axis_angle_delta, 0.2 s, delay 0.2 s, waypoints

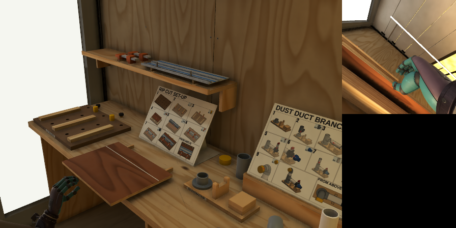R 556 -267 27, 99 4 13, -13 15 98, 29, tips 15 25 124, 21 69 126, 4 69 126, -12 70 122, -28 72 109. Base. Camera 63 -1423 811, 61 70 -37, 75 -66 -1

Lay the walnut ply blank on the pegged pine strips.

position: 0.4 -0.9 -0.2; rotation: -0.04 -0.99 -0.11 5.9; gripper: 3.0; thumb: 0.0 0.0 0.0; index: 0.0 0.0 0.0; middle: 0.0 -0.1 -0.1; little: 0.0 0.0 0.0
base: 0.0 0.0 0.0
